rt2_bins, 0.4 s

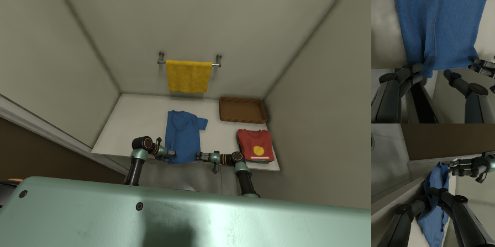R 364 -44 38, 12 89 -44, 6 44 90, 0, tips 0 -6 146, 12 1 146, -12 6 148. L 350 114 49, 6 -48 -88, 11 -87 48, 41, tips 0 29 145, 12 -28 147, -12 -29 146. Base. Head 5 57. Camera 121 6 790, 54 5 -84, 9 -100 0

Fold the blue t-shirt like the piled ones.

0 128 128 128 128 128 128 255 128 128 128 128 128 128 128 128 128 125 125 130 124 128 128 173 128 128 128 128 128 128 128 128 128 128 128 128 128 128
